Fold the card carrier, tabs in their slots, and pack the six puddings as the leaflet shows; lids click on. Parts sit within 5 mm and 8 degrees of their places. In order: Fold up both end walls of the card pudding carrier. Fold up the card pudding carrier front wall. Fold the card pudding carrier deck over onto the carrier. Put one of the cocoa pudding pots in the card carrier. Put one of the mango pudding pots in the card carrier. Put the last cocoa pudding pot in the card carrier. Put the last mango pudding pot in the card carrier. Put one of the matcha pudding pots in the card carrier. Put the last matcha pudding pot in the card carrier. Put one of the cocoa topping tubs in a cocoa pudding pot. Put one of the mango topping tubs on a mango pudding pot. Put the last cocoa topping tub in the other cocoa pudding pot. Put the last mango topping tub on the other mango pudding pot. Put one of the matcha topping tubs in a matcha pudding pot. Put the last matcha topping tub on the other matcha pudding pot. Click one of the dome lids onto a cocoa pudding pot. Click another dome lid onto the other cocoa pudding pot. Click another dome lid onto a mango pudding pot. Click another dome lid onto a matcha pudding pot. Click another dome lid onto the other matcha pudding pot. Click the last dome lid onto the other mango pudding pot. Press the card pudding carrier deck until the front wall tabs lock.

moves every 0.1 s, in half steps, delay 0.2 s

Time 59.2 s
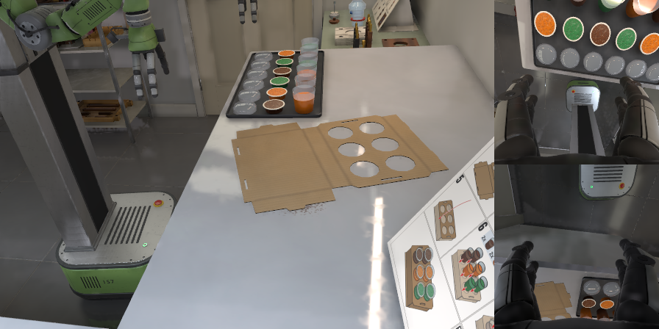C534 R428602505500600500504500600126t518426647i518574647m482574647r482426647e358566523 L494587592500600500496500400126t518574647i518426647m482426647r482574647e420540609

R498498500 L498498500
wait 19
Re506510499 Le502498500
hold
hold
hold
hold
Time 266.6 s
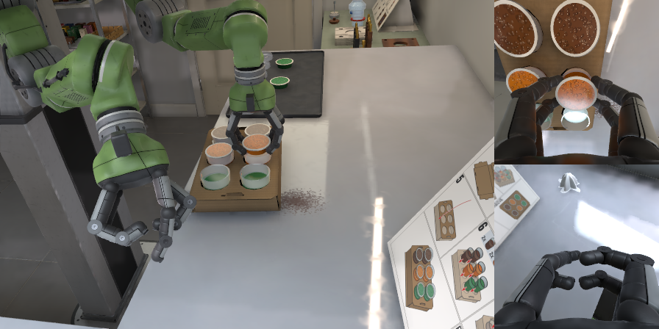C534 R462591340524571434406500466000t500500647i518511608m482511608r482489608e396567436 L494617439500600500600500492040t519529647i518472646m482471647r482528646e444561497

L498506504t500510500i500488500m500491500r500510500
L498508504t500514500i500480500m500486500r500515500
L497508501t500512500i500478500m500487500r500513500
L497510503i500481500r500508500
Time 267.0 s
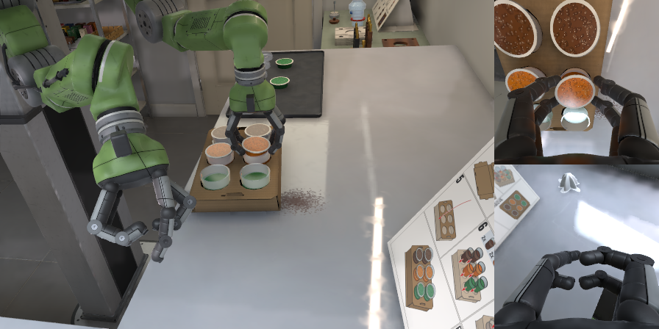C534 R462591340524571434406500466000t500500647i518511608m482511608r482489608e396567436 L494617439500600500600500492052t519535647i518467646m482466647r482534647e444561497

L499504502i500497500
L498504504i500504501
Li500506501
hold
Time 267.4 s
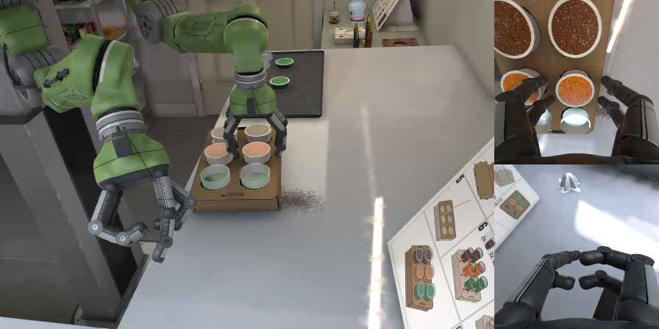C534 R462592339524571434406500466000t500500647i518511608m482511608r482489608e396567436 L494619439500600500600500492078t519544647i518450646m482456647r482544647e444562498

hold
hold
hold
L500498504
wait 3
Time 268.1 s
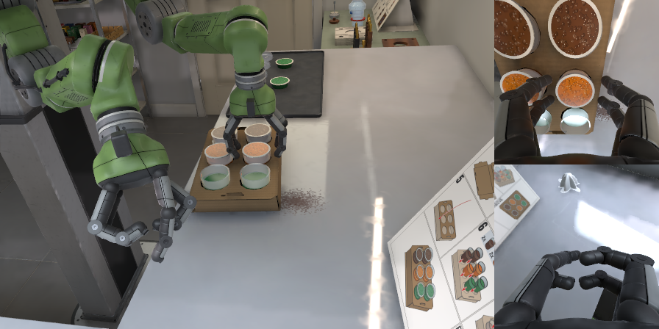C534 R462592339524571434406500466000t500500647i518511608m482511608r482489608e396567436 L494619439500600500600500492073t519544647i518455647m482455647r482544647e444562498

L499482502
L499464506t500498500i500502500m500502500r500497500
L502458521i500503500m500503500
L504468544t500494499i500509499m500509499r500491499
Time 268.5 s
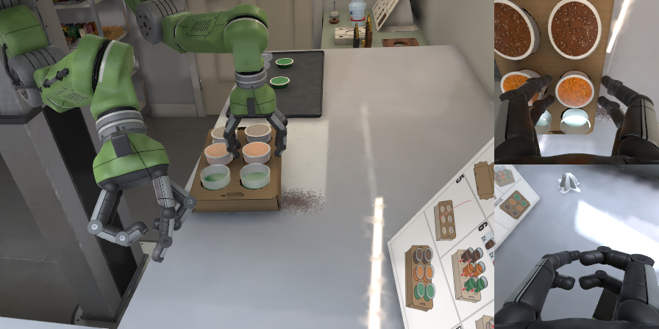C534 R462591340524571434406500466000t500500647i518511608m482511608r482489608e396567436 L494618439500600500600500492073t519544647i518455647m482455647r482544647e444561498

L512482580500502500500t499500500i500501500m500501500r500499500
L517494611500504500500t500495499i500507499m500507499r500493499
L520500628t500501500i500498500m500498500r500503500
Re501502498 L522500633502502501500i500499500e479506565
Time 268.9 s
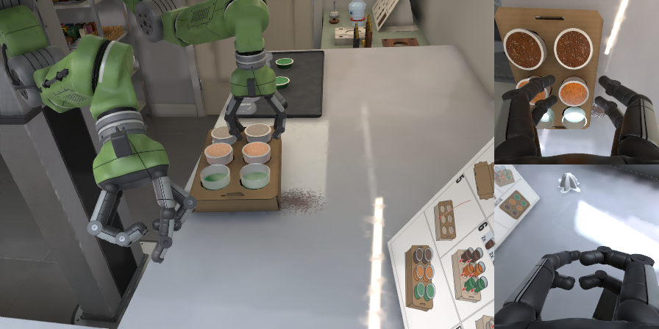C534 R462592339524571434406500466000t500500647i518511608m482511608r482489608e396567436 L496612448501600499600499491064t519540646i518461646m482461646r482538646e442562503

L522500633502504501500
L522500633
L521502633502502501500
L522500633503502499500
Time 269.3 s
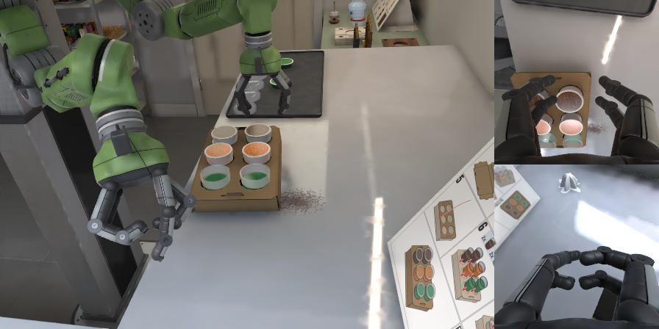C534 R462591340524571433406500466000t500500647i518511608m482511608r482489608e396567436 L500611474501600499599499489065t519541646i518460646m482460646r482541646e437565517

L522502633503504499500
L522502635
L522500635502504501500
L522500633
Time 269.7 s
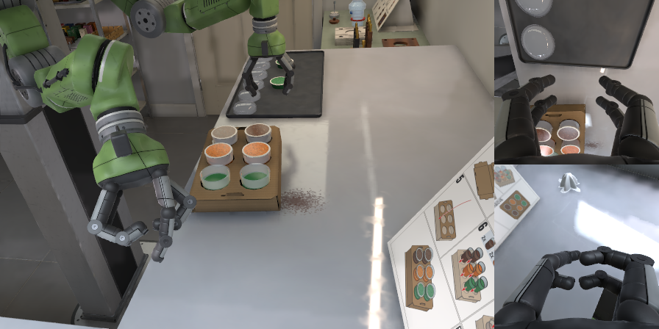C534 R462591340524571434406500466000t500500647i518511608m482511608r482489608e396567436 L505611501501600499599499487065t519541646i518459647m482459646r482541646e433565526

L523506632
L521512631504502500500
L519524623
L517532611503502499500
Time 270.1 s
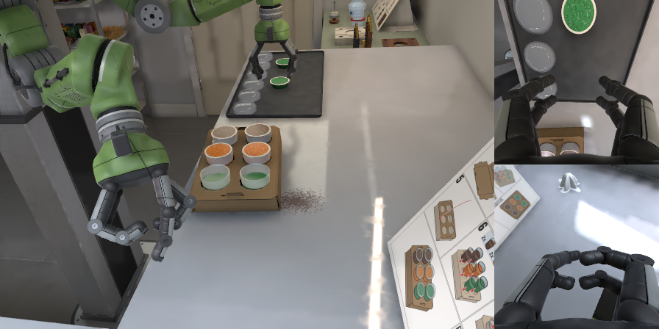C534 R462591340524571434406500466000t500500647i518511608m482511608r482489608e396567436 L510612529500600499599500485065t519541646i518459647m482459646r482541646e434564532

L514530584
L507522556
L503512528
L500504509
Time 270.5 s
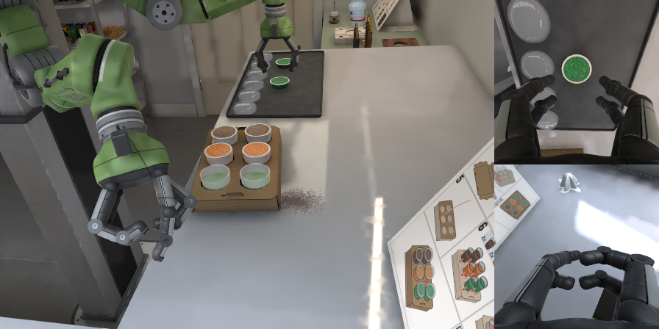C534 R462591340524571433406500466000t500500647i518511608m482511608r482489608e396567436 L513617551500600499599500484066t519541646i518459647m482459646r482541646e438565538

hold
hold
hold
hold
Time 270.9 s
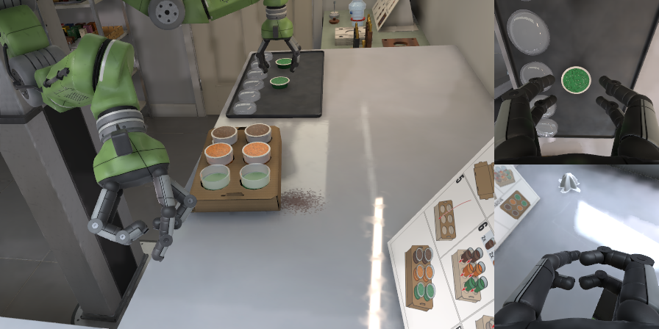C534 R462591340524571433406500466000t500500647i518511608m482511608r482489608e396567436 L514619554500600500599500484066t519541646i518459647m482459646r482541646e439565538

hold
L498500499
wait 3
L497514501
L496528500
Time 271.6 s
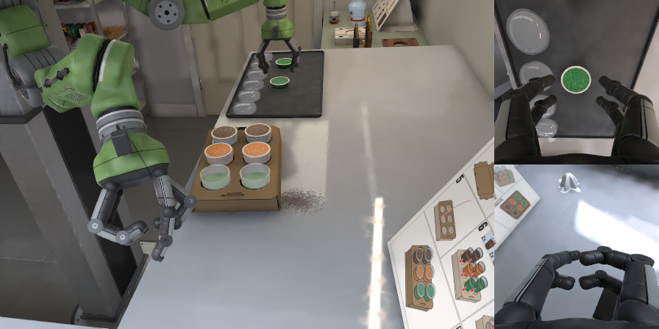C534 R462591340524571433406500466000t500500647i518511608m482511608r482489608e396567436 L514619554500600500599500484066t519541646i518459647m482459646r482541646e439565538

L497540501
L497542501
L497540501
L498530499
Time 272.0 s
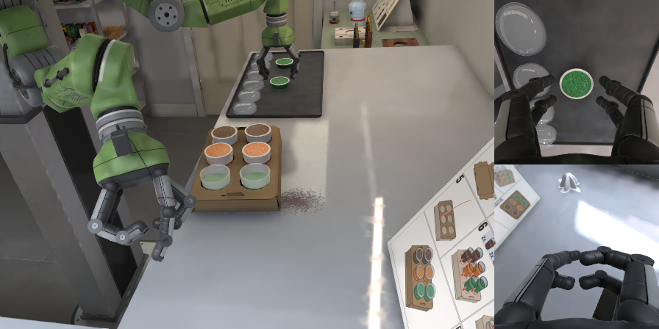C534 R462591340524571433406500466000t500500647i518511608m482511608r482489608e396567436 L514626554500600500599500484066t519541646i518459647m482459646r482541646e438566538

L498516499
hold
hold
Lt500497500i500503500m500503500r500497500
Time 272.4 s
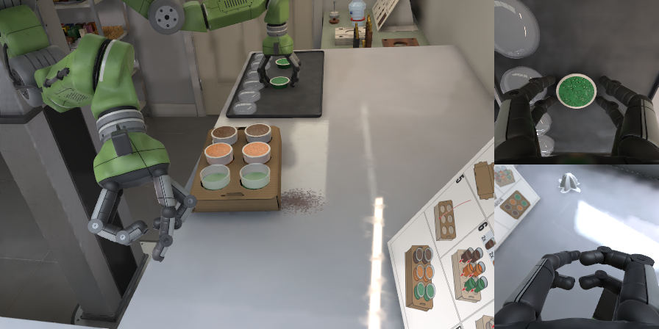C534 R462591340524571433406500466000t500500647i518511608m482511608r482489608e396567436 L514631554500600500599500483066t519541646i518459647m482459646r482541646e438568538

Lt500492500i500508500m500508500r500491500
Lt500498500i500502500m500502500r500498500
Lt500495499i500508499m500508499r500492499
Lt500497500i500503500m500503500r500497500
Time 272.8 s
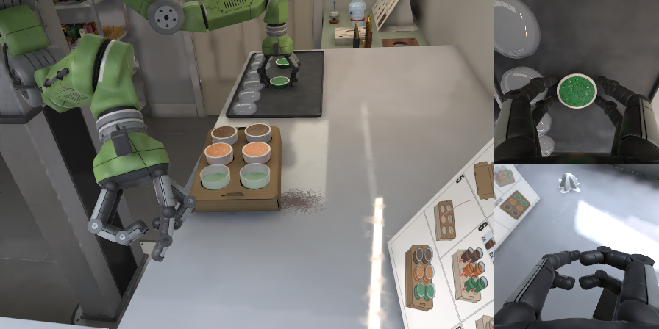C534 R462591340524571433406500466000t500500647i518511608m482511608r482489608e396567436 L514631554500600500599500484057t519537646i518463647m482463646r482537646e438568538

Lt500495500i500505500m500505500r500495500
Lt500496501i500503501m500503501r500496501
Lt500498500i500504500m500504500r500497500
Lt500494499i500510498m500510498r500490499
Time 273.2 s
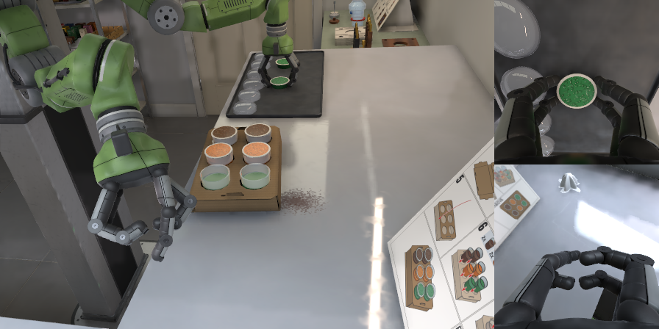C534 R462591340524571433406500466000t500500647i518511608m482511608r482489608e396567436 L514631554500600500599500484049t519533646i518468646m482468646r482532646e438568538

Lt500490497i500516496m500515496r500485496
hold
Lt500492499i500509498m500510498r500490498
Lt500496500i500505499m500506499r500494499
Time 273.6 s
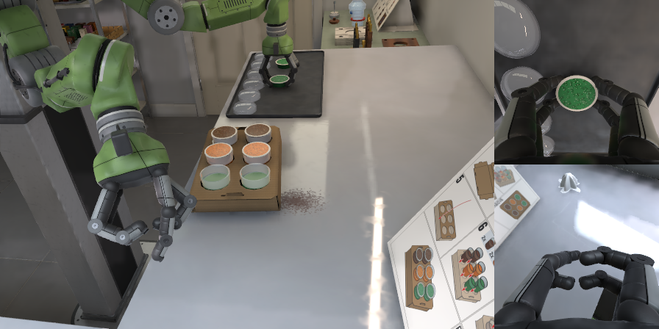C534 R462591340524571433406500466000t500500647i518511608m482511608r482489608e396567436 L514631554500600500599500484038t519528646i518474645m482474645r482526646e438568538

Lt500498500i500503500m500504500r500497500
Lt500499500i500502500m500502500r500498500
L499496502t499500500i500501500m500501500r500499500
L499482502m500501500r500500501
L497466497i500500501
L489452475t500500501m500501500
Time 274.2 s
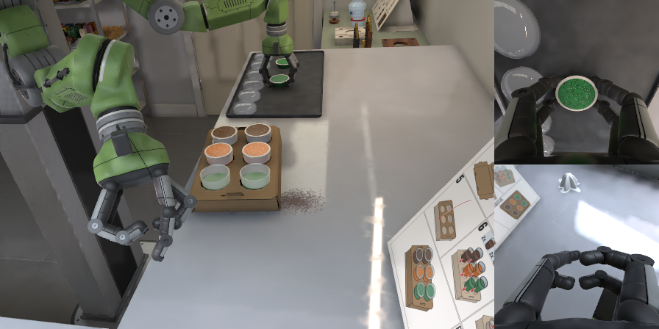C534 R462591340524571433406500466000t500500647i518511608m482511608r482489608e396567436 L514631554500600500599500484037t519528646i518474646m482474646r482526646e438568538

L481450450m500501500
L472460417m499500500r500500499
L466476392499498502500i500500499r500501500
L462486381t500500499
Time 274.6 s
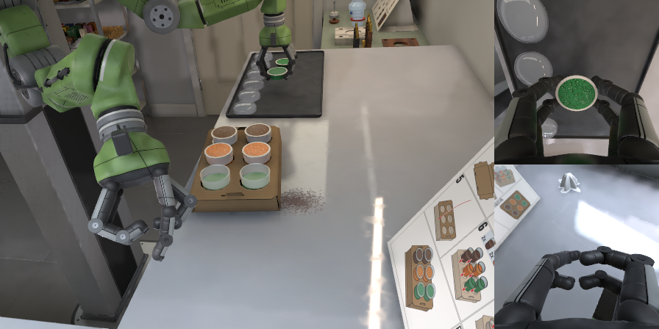C534 R462591340524571433406500466000t500500647i518511608m482511608r482489608e396567436 L512621547501600500599499484040t518529647i518473647m482473646r482527647e436567537

L460488381499498502500
L460486381
L460486381497498501500
L460488381497496501500
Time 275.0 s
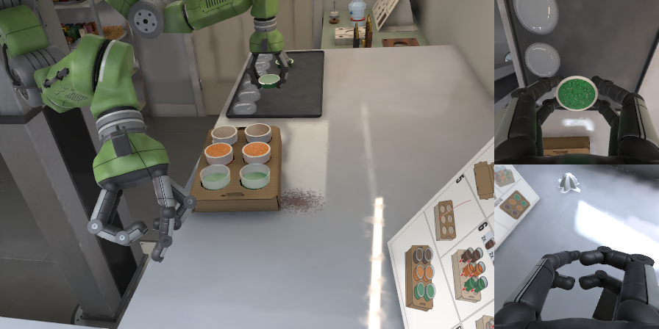C534 R462591340524571433406500466000t500500647i518511608m482511608r482489608e396567436 L504618523500600501599500485040t518529646i518473646m482473646r482528647e429567532

L460488381
L460486381
L460486381
L460488381497498501500
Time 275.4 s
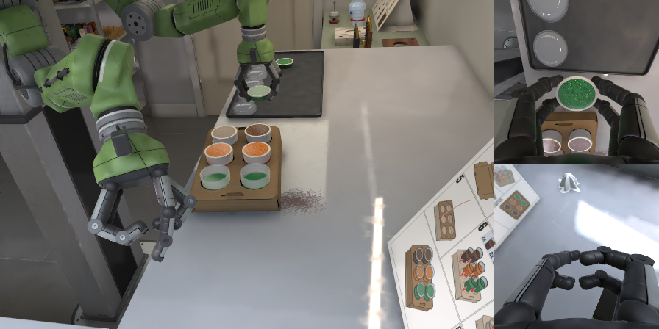C534 R462591340524571433406500466000t500500647i518511608m482511608r482489608e396567436 L496616498500600501599500487040t518529646i518473646m482473646r482528647e426568528

L460488381
L460490381497498501500
L460492381497498501500
L460494381498496499500
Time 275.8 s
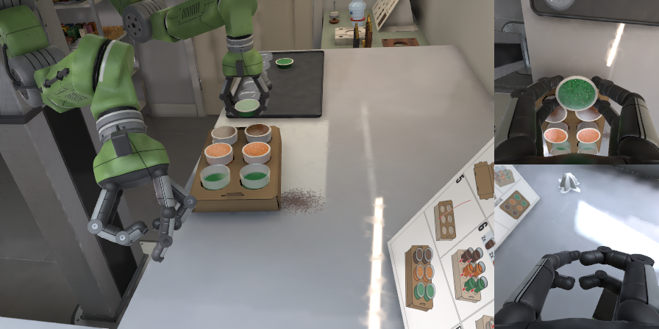C534 R462591340524571433406500466000t500500647i518511608m482511608r482489608e396567436 L488613473500600501599500488040t518529646i518473646m482473646r482528647e429567521

L460496381
L460498381497498501500
L460498381497498501500
L461498383
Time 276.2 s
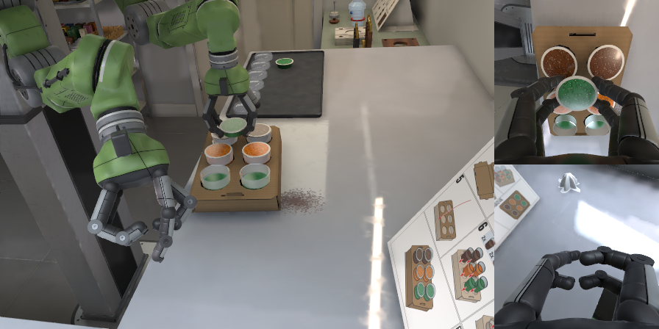C534 R462591340524571433406500466000t500500647i518511608m482511608r482489608e396567436 L481612448501600501599499490040t518529646i518473646m482473646r482528647e433565509

L463498393498498499500
L473498419
L482498448
L491498476
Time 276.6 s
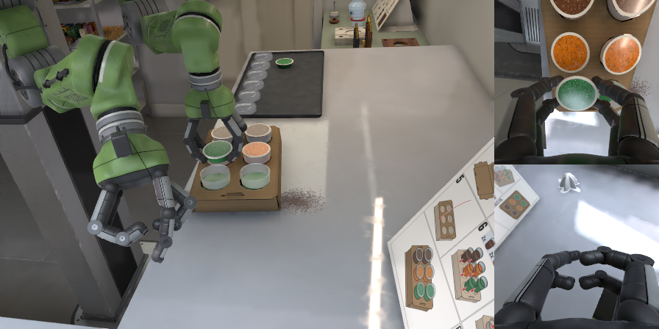C534 R462592339524571434406500466000t500500647i518511608m482511608r482489608e396567436 L473612425500600501600500491040t518529646i518473646m482473646r482528647e436560493

hold
L498498504497498501500
hold
hold
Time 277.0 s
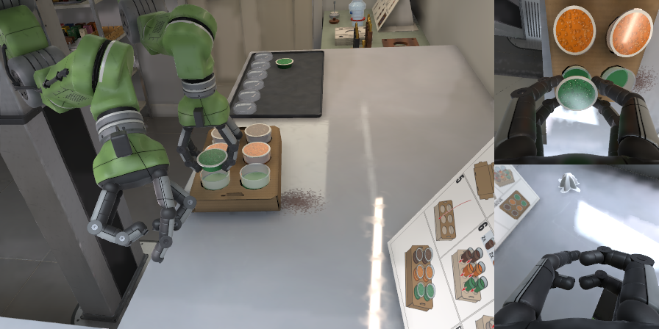C534 R462592339524571434406500466000t500500647i518511608m482511608r482489608e396567436 L472612420500600501600500491040t518529646i518473646m482473646r482528647e436558488

L497510501
L497520501
L497524501i500499500m500499500r500501500
L499520502t500501500i500497500m500498500r500502500
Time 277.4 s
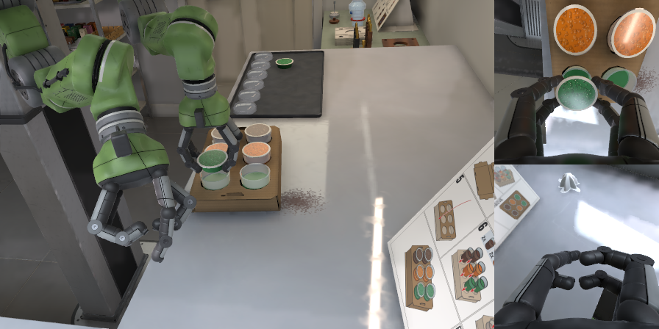C534 R462592339524571434406500466000t500500647i518511608m482511608r482489608e396567436 L472614420500600500600500492040t518529646i518473646m482473646r482528647e436558488

L498510504i500496500m500497500r500503500
L498504504t500503500i500496500m500496500r500504500
Lt500508500i500490501m500491500r500508500
L499504502t500513500i500483501m500487500r500513500
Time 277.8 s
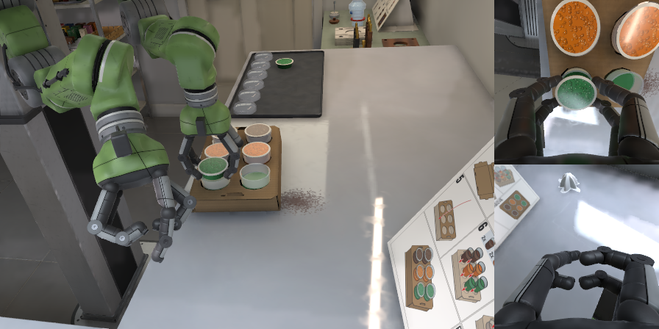C534 R462591340524571434406500466000t500500647i518511608m482511608r482489608e396567436 L472617420500600500600500492042t518530646i518471646m482471646r482529647e436559489

Lt500512500i500480500m500487500r500512500
L499506502i500487500m500492500
L499504502i500497500m500496500r500504500
L498506504i500503500
